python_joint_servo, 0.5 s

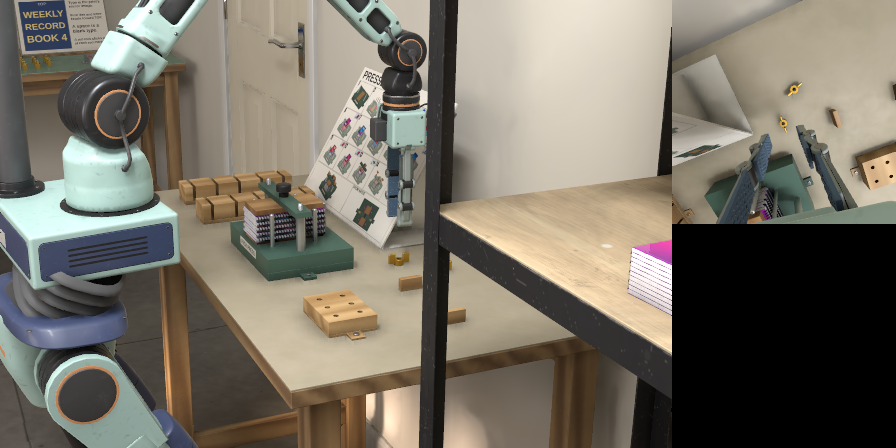R joints -6 36 -11 99 9 46 5, 539 -25 104, 0 0 -100, -25 -97 0, 46. Torso joints 361. Camera -421 -1491 662, 47 82 -32, 87 -49 0
arm.servo_j([-0.099, 0.634, -0.194, 1.730, 0.157, 0.795, 0.082])
arm.gripper.move(0.046)
torso.move(0.361)

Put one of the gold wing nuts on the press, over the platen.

arm.servo_j([-0.082, 0.693, -0.165, 1.749, 0.148, 0.703, 0.009])
